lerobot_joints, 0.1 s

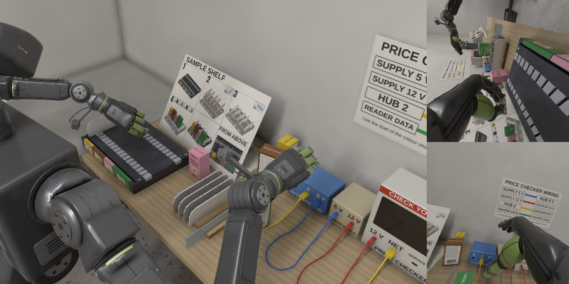R joints -13 61 23 130 -145 46 -119, 482 -369 263, 64 26 -73, 76 -35 54, 96, tips 15 -12 123, 21 106 124, 4 106 125, -13 107 122, -28 104 102. L joints 62 64 -77 111 99 -29 -86, 500 169 126, 69 -17 -70, 20 98 -3, 9, tips 15 -35 124, 24 -59 125, 7 -59 125, -10 -40 66, -21 -39 59. Torso joints 471. Base. Camera -190 -676 887, 63 49 -61, 62 -79 0
{"right_j1.pos": -13.1, "right_j2.pos": 60.9, "right_j3.pos": 23.0, "right_j4.pos": 129.6, "right_j5.pos": -145.3, "right_j6.pos": 46.3, "right_j7.pos": -119.0, "right_grip.pos": 100, "right_thumb_x.pos": 15.0, "right_thumb_y.pos": -12.0, "right_thumb_z.pos": 123.1, "right_index_x.pos": 21.1, "right_index_y.pos": 105.7, "right_index_z.pos": 124.2, "right_middle_x.pos": 4.0, "right_middle_y.pos": 106.2, "right_middle_z.pos": 125.3, "right_ring_x.pos": -12.5, "right_ring_y.pos": 106.7, "right_ring_z.pos": 121.6, "right_little_x.pos": -28.2, "right_little_y.pos": 104.4, "right_little_z.pos": 102.2, "left_j1.pos": 62.1, "left_j2.pos": 64.3, "left_j3.pos": -76.5, "left_j4.pos": 110.7, "left_j5.pos": 98.7, "left_j6.pos": -28.7, "left_j7.pos": -86.4, "left_grip.pos": 10, "left_thumb_x.pos": 15.2, "left_thumb_y.pos": -34.8, "left_thumb_z.pos": 123.9, "left_index_x.pos": 23.6, "left_index_y.pos": -59.2, "left_index_z.pos": 125.2, "left_middle_x.pos": 6.8, "left_middle_y.pos": -59.1, "left_middle_z.pos": 124.9, "left_ring_x.pos": -9.7, "left_ring_y.pos": -40.0, "left_ring_z.pos": 66.2, "left_little_x.pos": -21.4, "left_little_y.pos": -39.0, "left_little_z.pos": 59.4, "t1.pos": 471.3, "forward.pos": 0.0, "left.pos": 0.0, "turn_left.pos": 0.0}

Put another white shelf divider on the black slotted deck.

{"right_j1.pos": -13.2, "right_j2.pos": 60.8, "right_j3.pos": 23.1, "right_j4.pos": 129.6, "right_j5.pos": -145.3, "right_j6.pos": 46.2, "right_j7.pos": -119.1, "right_grip.pos": 100, "right_thumb_x.pos": 14.9, "right_thumb_y.pos": -11.9, "right_thumb_z.pos": 123.1, "right_index_x.pos": 21.1, "right_index_y.pos": 105.6, "right_index_z.pos": 124.3, "right_middle_x.pos": 3.9, "right_middle_y.pos": 106.2, "right_middle_z.pos": 125.3, "right_ring_x.pos": -12.6, "right_ring_y.pos": 106.7, "right_ring_z.pos": 121.6, "right_little_x.pos": -28.2, "right_little_y.pos": 104.3, "right_little_z.pos": 102.2, "left_j1.pos": 64.1, "left_j2.pos": 58.5, "left_j3.pos": -79.5, "left_j4.pos": 114.4, "left_j5.pos": 79.6, "left_j6.pos": -27.6, "left_j7.pos": -65.6, "left_grip.pos": 10, "left_thumb_x.pos": 15.2, "left_thumb_y.pos": -34.6, "left_thumb_z.pos": 123.9, "left_index_x.pos": 23.7, "left_index_y.pos": -59.4, "left_index_z.pos": 125.3, "left_middle_x.pos": 6.9, "left_middle_y.pos": -59.2, "left_middle_z.pos": 124.9, "left_ring_x.pos": -9.7, "left_ring_y.pos": -39.8, "left_ring_z.pos": 66.6, "left_little_x.pos": -21.0, "left_little_y.pos": -39.7, "left_little_z.pos": 59.5, "t1.pos": 471.2, "forward.pos": 0.0, "left.pos": 0.0, "turn_left.pos": 0.0}
